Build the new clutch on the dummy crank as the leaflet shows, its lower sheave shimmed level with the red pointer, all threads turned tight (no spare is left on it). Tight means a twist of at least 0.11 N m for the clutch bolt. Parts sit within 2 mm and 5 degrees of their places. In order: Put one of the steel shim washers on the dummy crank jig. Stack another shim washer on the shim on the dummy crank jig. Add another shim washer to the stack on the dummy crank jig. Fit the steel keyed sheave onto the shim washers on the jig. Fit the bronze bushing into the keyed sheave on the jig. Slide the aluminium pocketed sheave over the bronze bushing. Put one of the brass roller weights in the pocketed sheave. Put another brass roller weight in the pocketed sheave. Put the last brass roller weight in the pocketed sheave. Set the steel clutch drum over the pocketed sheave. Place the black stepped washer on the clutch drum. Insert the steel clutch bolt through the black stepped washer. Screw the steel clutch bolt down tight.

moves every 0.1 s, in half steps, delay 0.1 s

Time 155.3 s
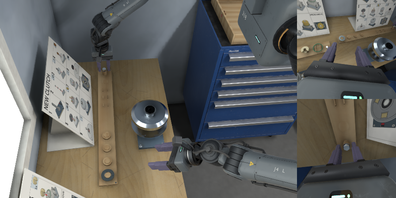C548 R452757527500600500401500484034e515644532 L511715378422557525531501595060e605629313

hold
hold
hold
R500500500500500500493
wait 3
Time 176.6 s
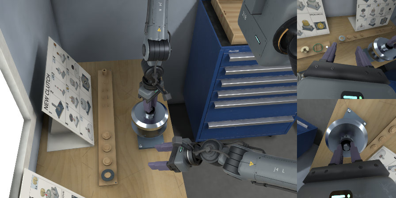C548 R509730444500600500463500407026e514608497 L511715378422557525531501595060e605630313

R500500500501398498500
R500500500500436500500
R500500500500478500500
hold
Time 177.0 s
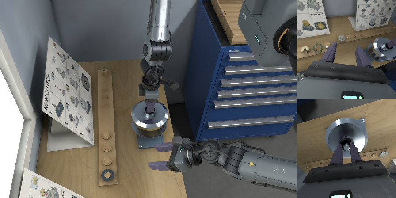C548 R509730444500600500512500401026e516604493 L511715378422557525531501595060e605630313

hold
R500500500500500500493
hold
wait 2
R500500500500500500493
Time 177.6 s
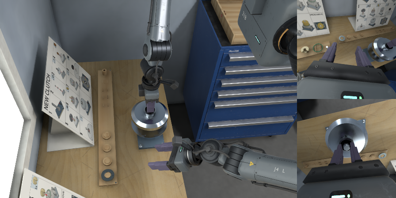C548 R509730444500600500512500401019e516604493 L511715378422557525531501595060e605630313

hold
R502500501500508500494
R502500501500546500500
R502500501500588500494
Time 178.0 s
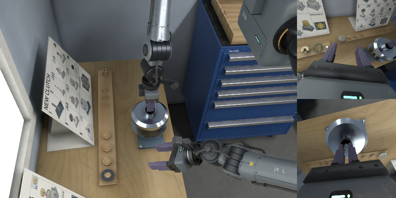C548 R509730444500600500505500400016e516605494 L511715378422557525531501595060e605630313

R500500500500608500500
R500500500500610500500
R500500500500610500500
R500500500500610500500
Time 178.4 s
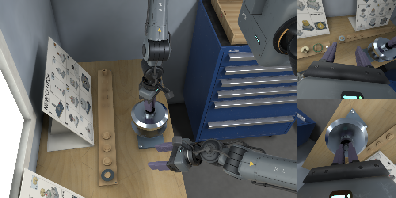C548 R509730444500600500425500434016e513613500 L511715378422557525531501595060e605630313

R500500500500610500500
R500500500500610500500
R500500500500610500500
R498500499500610500500
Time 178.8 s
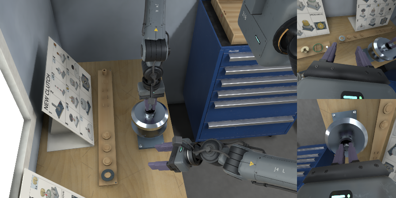C548 R509730444500600500400500502016e512621505 L511715378422557525531501595060e605630313

R498500499499610502500
R498500499499610502500
R498500499500610500500e502528511
R498500499500610500500
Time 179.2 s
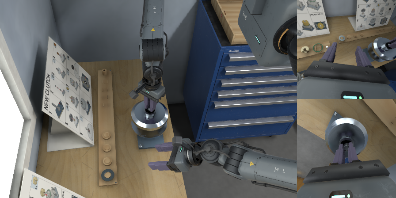C548 R509731444500600500435500576016e512628509 L511715378422557525531500595060e605629313

R497500500500610500500
R497500500500610500500
R497500500500610500500e500508503
R497500500500610500500
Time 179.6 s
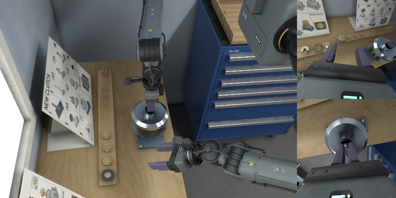C548 R509731443500600500523500597016e512633511 L511715378422558525531500595060e605629313

R497500500502610501500e500498500
R497500500502610501500e500492497
R498500503500610500500e498492499
R498500503500610500500e500502500
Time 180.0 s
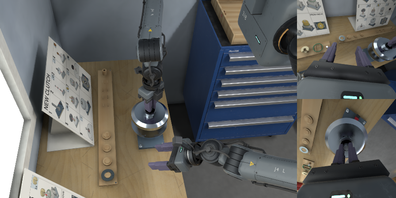C548 R509731443500600500588500548016e512633511 L511715378422557525531501595060e605629313

R498500503502610501500e500500500
R499500502502610501500e500494497
R499500502500610500500e500498497
R499500502500610500500e500498500
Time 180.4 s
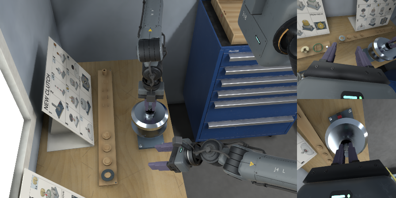C548 R509731443500600500597500477016e512633511 L511715378422557525531501595060e605629313

R500500503500610500500e500502500
R500500503500610500500
R500500503501608498500
R500500503501602498500e504520505
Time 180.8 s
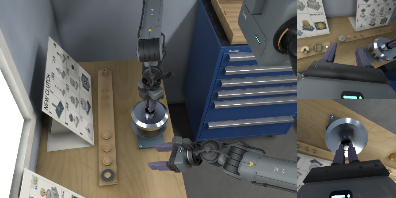C548 R509731443500600500548500412016e513637512 L511715378422557525531501595060e605629313

R502500501500564500500
R502500501500522500500
hold
hold
